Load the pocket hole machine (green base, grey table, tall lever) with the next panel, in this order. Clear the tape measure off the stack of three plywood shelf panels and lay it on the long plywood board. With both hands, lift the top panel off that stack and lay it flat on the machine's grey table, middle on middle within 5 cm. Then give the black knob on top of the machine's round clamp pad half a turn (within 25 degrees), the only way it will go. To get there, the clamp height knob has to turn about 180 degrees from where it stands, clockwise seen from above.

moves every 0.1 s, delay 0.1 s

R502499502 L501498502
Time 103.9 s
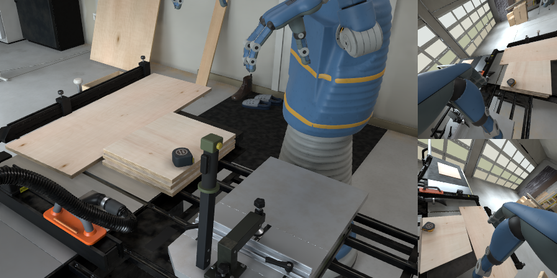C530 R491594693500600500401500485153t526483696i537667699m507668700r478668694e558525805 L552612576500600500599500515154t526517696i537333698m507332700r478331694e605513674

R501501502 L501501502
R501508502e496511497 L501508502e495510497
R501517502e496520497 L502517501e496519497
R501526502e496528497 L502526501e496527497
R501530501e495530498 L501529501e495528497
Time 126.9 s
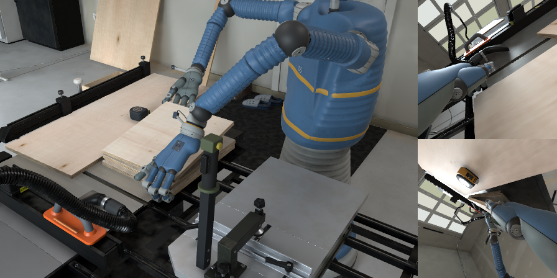C530 R462684708484433427494574433045t593665618i546729655m507743664r469732654e526636850 L463738574497600496559505581000t606348627i541370667m508365677r476374669e564595580

R499495462496496500500r500499501 L502497501
R497496462496496499500t498501500i500494506m501501499
R496498461496497499500m501502498
R496498461496497500500t497501500i501495505
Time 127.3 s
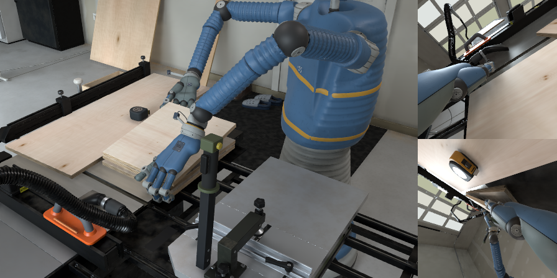C530 R461684695487432428498573432045t594665618i546728655m508744663r469731655e520638839 L463737574497600496559505580000t606348627i541370667m508365677r476374669e564595580

R497497463497497500500t496501500
R498496470497497500500i501495505
R499496477t496502501 L502497501
R501496486i501495506r500499501
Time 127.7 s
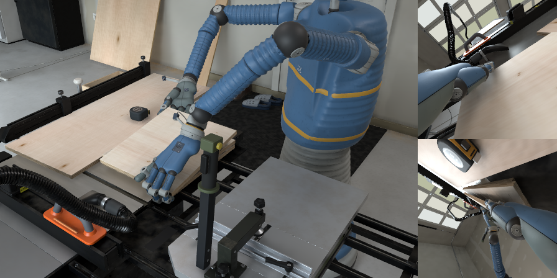C530 R460685684490431428500572431046t593665618i546729654m508744662r469732654e516641829 L463738573497600496559505580000t606348627i541369668m508365677r476373669e564595580

Rr500499502 Li499501500
R502494498497500500500i501495506 Lt501501501i499502499
Rr500499502
Li500503499r501502499
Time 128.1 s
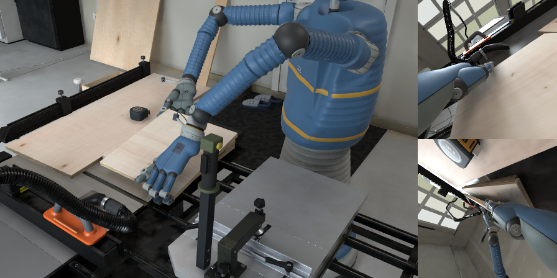C530 R460685681489432428501573431045t593665619i547728655m508744662r469732655e516640828 L464738573497600498559504581000t605347626i541369668m508365677r476373669e565596580

Rt495502500i501496505 Lm500512495
L500493503i500510493m500511493r501511492
Rt496502500 L500491503i500511492m500510493
R501496500t498501500i501496504 L500489503i500510493m500507496r500510493
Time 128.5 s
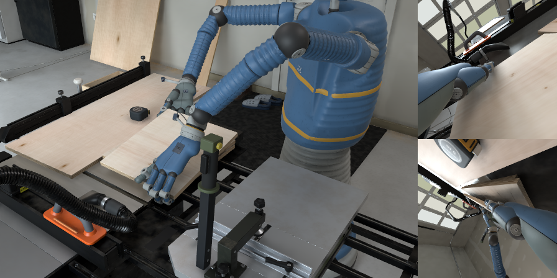C530 R460685681490432428501573431045t593665619i547728656m508744662r469731655e516640828 L464738573497600498559503581000t606347626i540375664m508375672r477379665e565595579

Rt496501500i500497503 L500488503i500507496m500508496r500507496
Rt493503500 L500488503i500507497m500507496r500507496
Ri500498502 L500488503i500506497m500505497
Ri500498501 L500486502i500503498
